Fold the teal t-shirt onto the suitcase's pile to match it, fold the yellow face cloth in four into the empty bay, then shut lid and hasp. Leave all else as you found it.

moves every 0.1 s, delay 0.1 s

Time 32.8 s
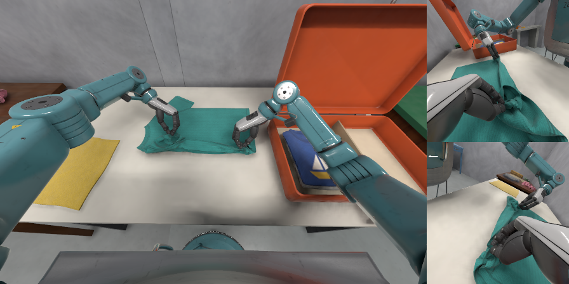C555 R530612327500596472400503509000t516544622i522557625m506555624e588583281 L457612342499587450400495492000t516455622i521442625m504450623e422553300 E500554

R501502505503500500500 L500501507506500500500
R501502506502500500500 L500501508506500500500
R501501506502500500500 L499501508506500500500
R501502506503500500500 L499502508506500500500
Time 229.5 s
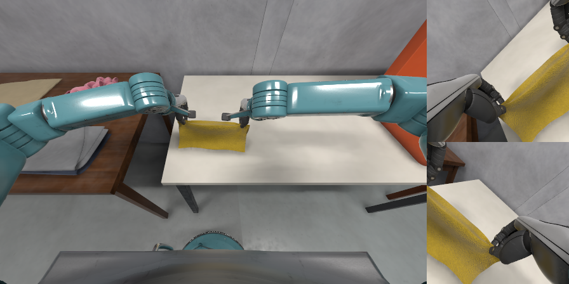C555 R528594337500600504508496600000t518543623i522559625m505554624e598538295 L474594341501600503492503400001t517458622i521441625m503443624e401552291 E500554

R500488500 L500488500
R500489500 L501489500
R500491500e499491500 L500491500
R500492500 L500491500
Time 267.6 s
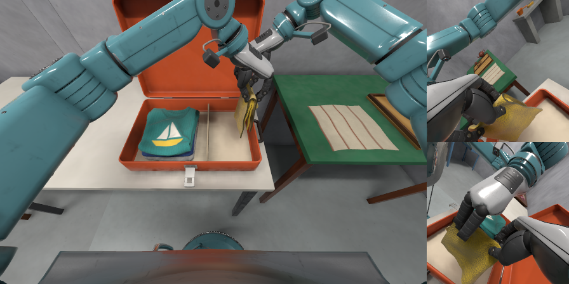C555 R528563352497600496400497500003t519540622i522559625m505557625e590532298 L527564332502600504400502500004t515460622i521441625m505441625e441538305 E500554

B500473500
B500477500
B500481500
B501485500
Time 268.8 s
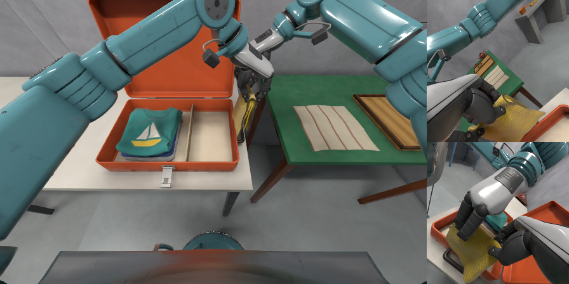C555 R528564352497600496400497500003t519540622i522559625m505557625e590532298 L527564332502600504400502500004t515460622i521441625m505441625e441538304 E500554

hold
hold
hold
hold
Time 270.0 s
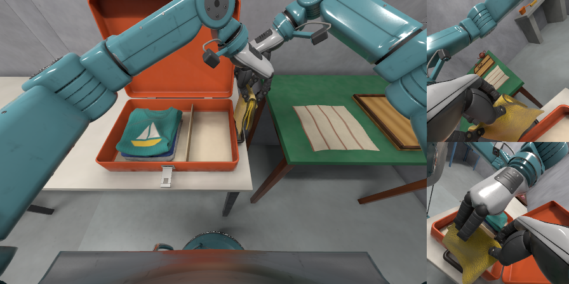C555 R528563352497600496400497500003t519540622i522559625m505557625e590532298 L527564332502600504400502500004t515460622i521441625m505441625e441538304 E500554

hold
L500500500
hold
hold
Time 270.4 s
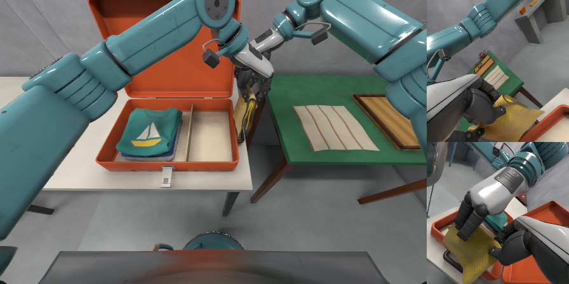C555 R528563352497600496400497500003t519540622i522559625m505557625e590532298 L527564332502600504400502500004t515460622i521441625m505441625e441538304 E500554

hold
hold
hold
hold
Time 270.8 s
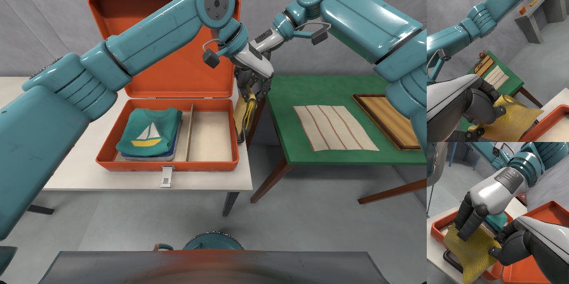C555 R528563352497600496400497500003t519540622i522559625m505557625e590532298 L527564333502600504400502500004t515460622i521441625m505441625e441538304 E500554

hold
hold
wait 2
R502503501 L502502501
R504505502 L504505502
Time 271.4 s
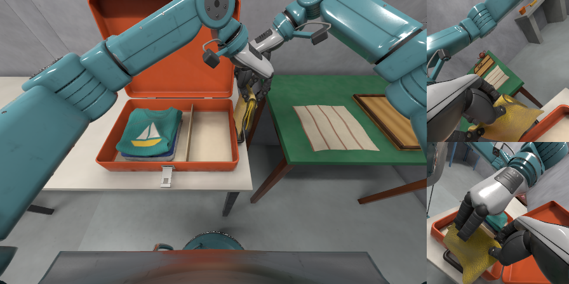C555 R528563352497600496400497500003t519540622i522559625m505557625e590532298 L527564333502600504400502500004t515460622i521441625m505441625e441538304 E500554

R506507502 L506508502
R506508502 L506508502
R506509503 L505508502
R505509503 L505508503
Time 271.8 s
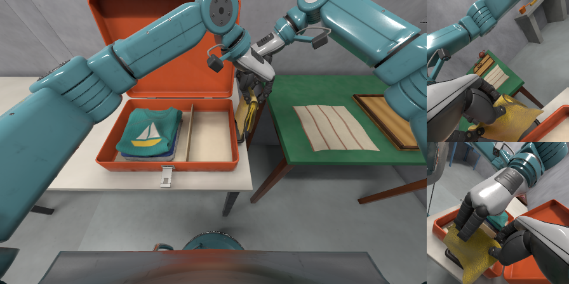C555 R530566352497600496400497500003t519540622i522559625m505557625e591534298 L529566333502600504400502500004t515460622i521441625m505441625e443539304 E500554

R504509503 L505509503
R504510503 L505510503
R504510503 L504510503
R504510503 L503510502
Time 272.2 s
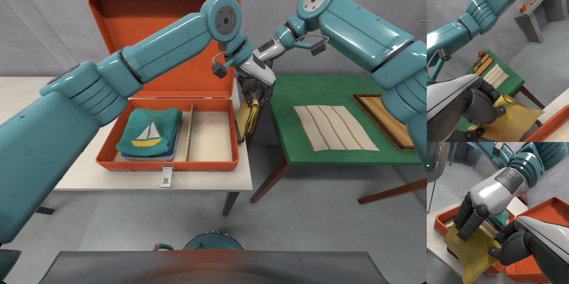C555 R532571354497600496400497500003t519540622i522559625m505557625e591536298 L531571335502600504400502500004t515460622i521441625m505441625e446542304 E500554

R503510503 L502510502
R501510502 L502510502
R500510502 L502509502
R500510501 L501509501
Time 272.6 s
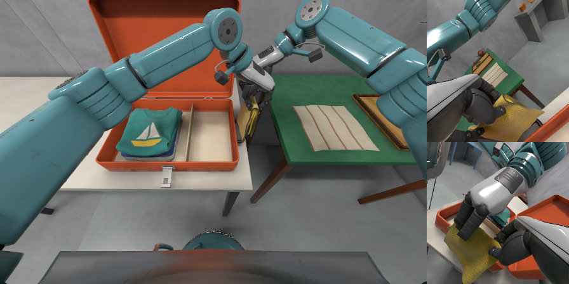C555 R533574355497600496400497500003t519540622i522559625m505557625e591538298 L532575336502600504400502500004t515460622i521441625m505441625e446543304 E500554

R499509501 L499509500
R498508500 L496508500
R494508500 L493507500
R490507500 L491507500
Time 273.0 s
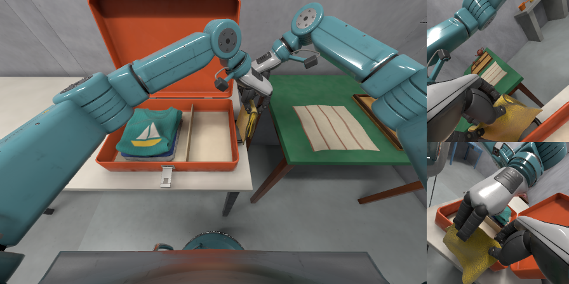C555 R533578355497600496400497500003t519540622i522559625m505557625e591540298 L532578336502600504400502500004t515460622i521441625m505441625e446546304 E500554

R487507500 L488507500
R486507500 L485507500
R484507500 L484507499
R484507500e492500503 L484507499
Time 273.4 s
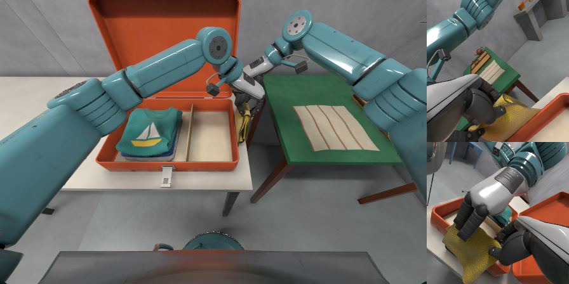C555 R528581355497600496400497500003t519540622i522559625m505557625e588542299 L527581336502600504400502500004t515460622i521441625m505441625e441548304 E500554

R485508499 L486508500
R487508500 L487508500e487503498
R487509500 L487509499e487502498
R487510500 L486510499
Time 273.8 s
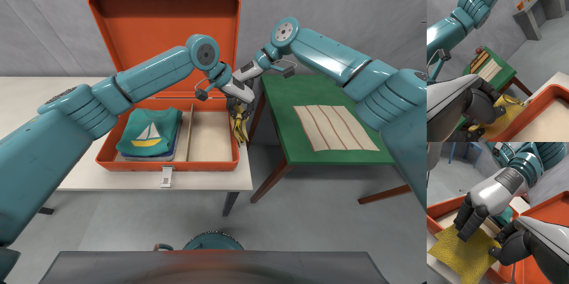C555 R522585355497600496400497500003t519540622i522559625m505557625e585542300 L521585336502600504400502500004t515460622i521441625m505441625e435550303 E500554

R487511500 L487510500
R487510500 L487510500
R487510500 L488510499
R487510500 L487510500
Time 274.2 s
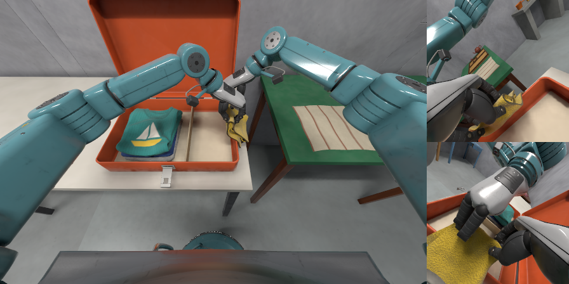C555 R516589355497600496400497500003t519540622i522559625m505557625e581544301 L515589336502600504400502500004t515460622i521441625m505441625e429553302 E500554

R487511500 L487510500
R488511500 L488510500
R488511500 L488511499
R489511500 L488511499
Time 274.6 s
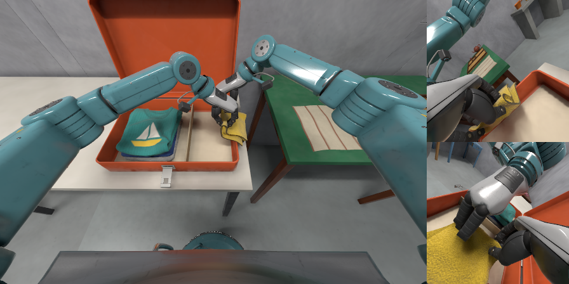C555 R510594355497600496400497500003t519540622i522559625m505557625e576547302 L509594336502600504400502500004t515460622i521441625m505441625e423556300 E500554

R488511500 L488511500
R488511500 L488511500
R489511500 L489511500
R489511499 L490511500
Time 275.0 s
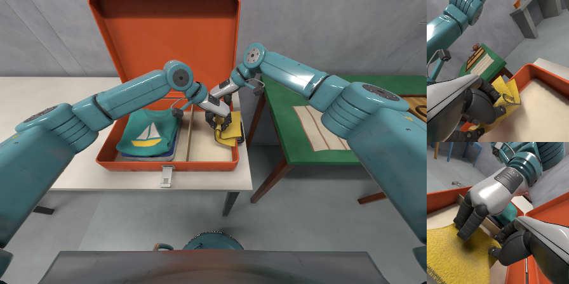C555 R506598355497600496400497500003t519540622i522559625m505557625e572549302 L505598336502600504400502500004t515460622i521441625m505441625e420559298 E500554

R490510500 L490510499
R490509500 L490509499
R491508500 L490508500
R491508500 L491508500
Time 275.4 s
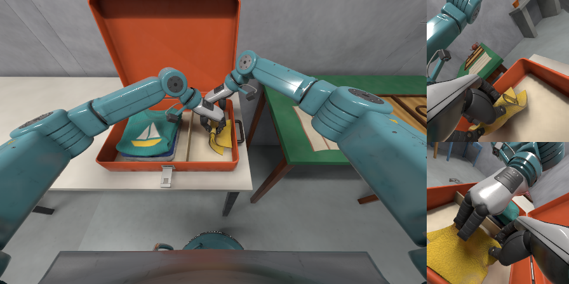C555 R501603355497600496400497500003t519540622i522559625m505557625e567552302 L500603335502600504400502500004t515460622i521441625m505441625e416561296 E500554

R492508500 L492508500
R492507500 L492507500
R492507500 L493506500
R493506500 L493506500
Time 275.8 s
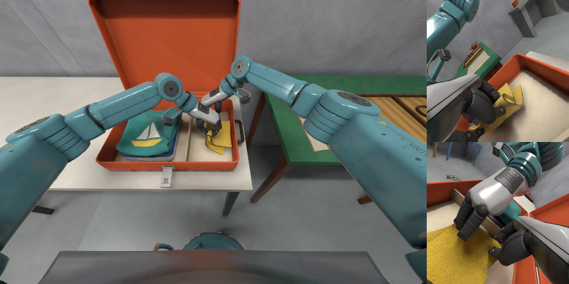C555 R498606354497600496400497500003t519540622i522559625m505557625e564553302 L497606336502600504400502500004t515460622i521441625m505441625e414562295 E500554

R493506500 L493506499
R494505500 L494505500
R494505500 L494505500
R494505500 L495505500
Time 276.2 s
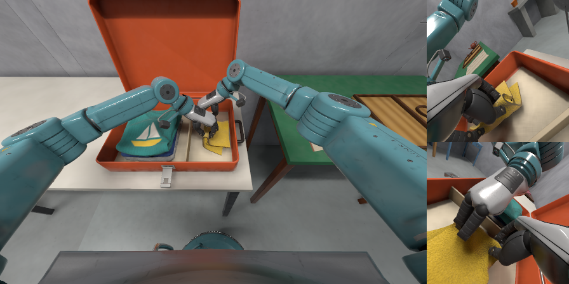C555 R495608354497600496400497500003t519540622i522559625m505557625e561554302 L494608335502600504400502500004t515460622i521441625m505441625e412564293 E500554

R495504500 L495504500
R496504500 L495504500
R496504500 L495504499
R496503500 L496503499
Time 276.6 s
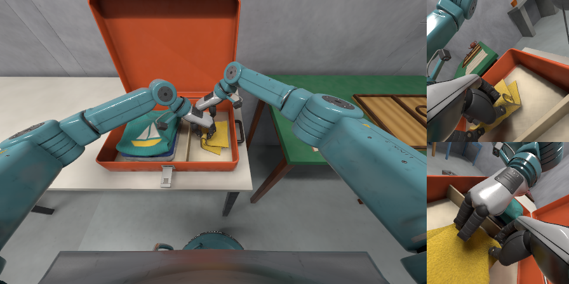C555 R493610354497600496400497500003t519540622i522559625m505557625e558555302 L492610336502600504400502500004t515460622i521441625m505441625e411565292 E500554

R497502500 L497502500
R497502500 L498502500
hold
L499500500
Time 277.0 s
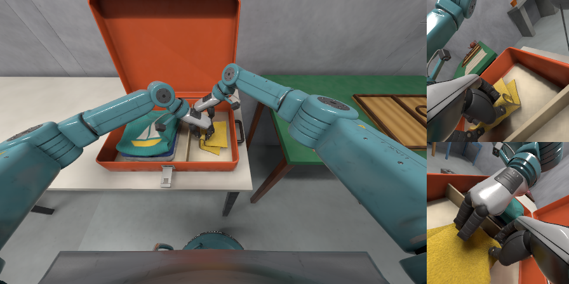C555 R491611354497600496400497500003t519540622i522559625m505557625e556555302 L490612335502600504400502500004t515460622i521441625m505441625e410565292 E500554

hold
hold
R500496500 L500495500
R501491501 L500491500e498493503
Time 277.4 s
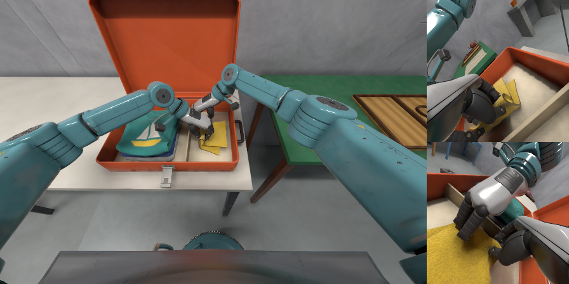C555 R491611354497600496400497500003t519540622i522559625m505557625e556555302 L490611335502600504400502500004t515460622i521441625m505441625e410565292 E500554

R501487501e504491503 L501487501
R501486501e504489503 L501486501
R502483501 L502483501
R503482500 L503482500
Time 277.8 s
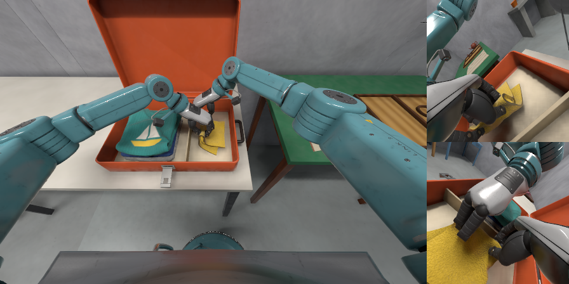C555 R491606355497600496400497500003t519540622i522559625m505557625e558552303 L490606336502600504400502500004t515460622i521441625m505441625e409562293 E500554

R504481501 L504481501
R504480501 L504480501
R505479502 L505479501
R506479502 L506478501
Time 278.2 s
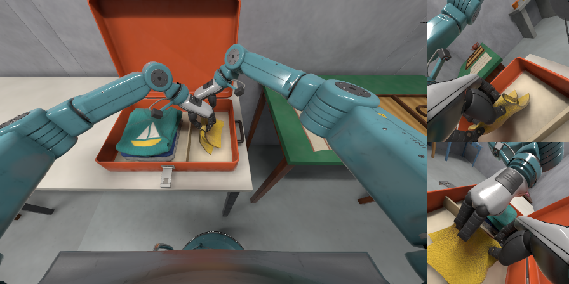C555 R493597355497600496400497500003t519540622i522559625m505557625e561548303 L492597336502600504400502500004t515460622i521441625m505441625e410558294 E500554

R506478502 L507478501
R507477502 L508477502
R509476502 L509475502
R512474502 L511473502
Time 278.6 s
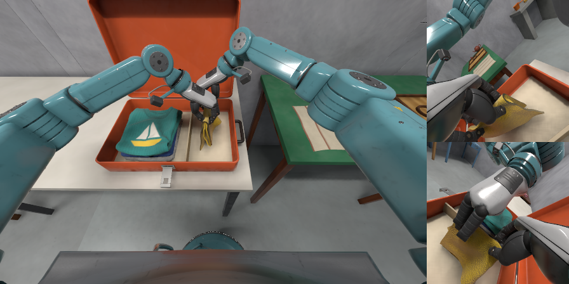C555 R496588356497600496400497500003t519540622i522559625m505557625e563544304 L495588337502600504400502500004t515460622i521441625m505441625e413554297 E500554

R513473502 L513473502
R515473502 L516473502e514482508
R517476502 L517475502
R518479503e510486499 L518479502
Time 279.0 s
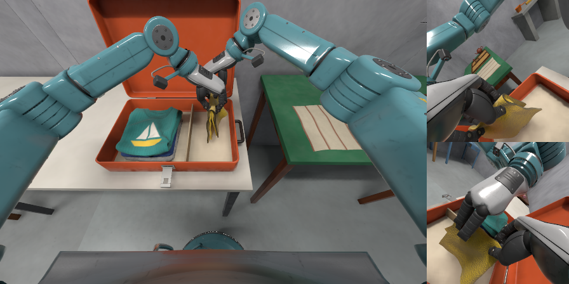C555 R502576357497600496400497500003t519540622i522559625m505557625e567538304 L501576338502600504400502500004t515460622i521441625m505441625e418548300 E500554

R519486503 L519486502
R519492503 L519492502
R520497502 L520496503
R520499502 L520499503
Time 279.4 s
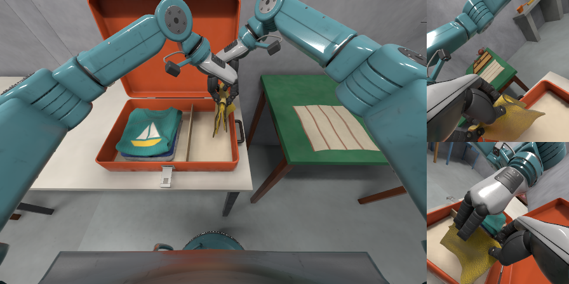C555 R510571358497600496400497500003t519540622i522559625m505557625e571534303 L509571338502600504400502500004t515460622i521441625m505441625e426543303 E500554

R521501502 L521500502
R521501502 L521501502
R521501502 L521501502
R521502502 L521502502
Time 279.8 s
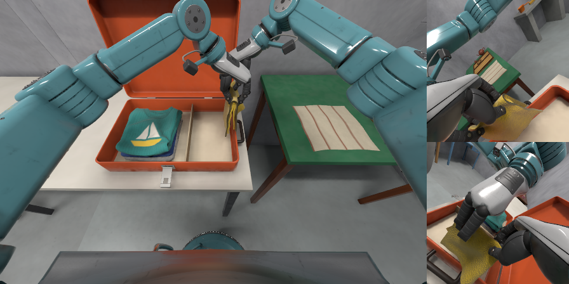C555 R520571359497600496400497500003t519540622i522559625m505557625e578535302 L519571340502600504400502500004t515460622i521441625m505441625e436542304 E500554

R520503502 L521502502
R520503502 L520502501
R519503502 L519502501
R517503502 L517503501
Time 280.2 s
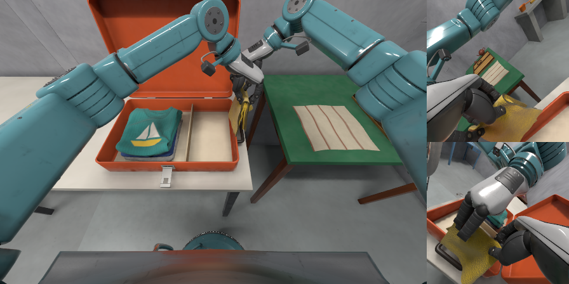C555 R527572359497600496400497500003t519540622i522559625m505557625e581536301 L526572340502600504400502500004t515460622i521441625m505441625e442542304 E500554

R514503502 L515503502
R512503501e506497498 L512503501
R508502501 L507502500
hold
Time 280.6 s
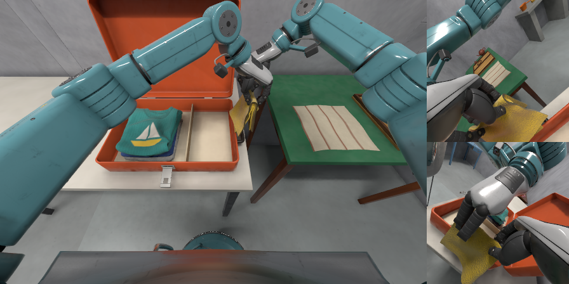C555 R533573360497600496400497500003t519540622i522559625m505557625e584536300 L532573341502600504400502500004t515460622i521441625m505441625e449541304 E500554

R499500500 L500500500
hold
hold
hold
